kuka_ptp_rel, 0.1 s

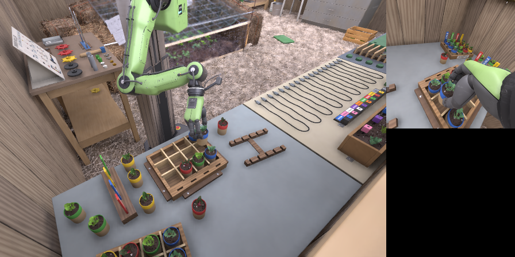R joints -3 38 120 -104 100, 419 -411 951, 27 1 -96, 3 -100 0, 40, tips 15 19 124, 24 74 125, 6 74 125, -10 42 57. Torso joints 785. Base. Camera 631 -906 1485, -32 64 -69, 90 44 -2

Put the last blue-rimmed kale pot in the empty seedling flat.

PTP_REL {A1 -0.04, A2 0.05, A3 0.01, A4 0.03, A5 0.05}
GRIP(25.5)
